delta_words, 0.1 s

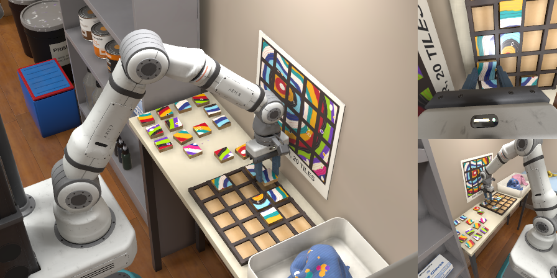R 158 1205 1168, 6 99 -10, -88 0 -48, 43. Camera 2057, 0 68 74, 100 0 0

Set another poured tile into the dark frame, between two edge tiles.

R down 3 tipaway 0 close 8
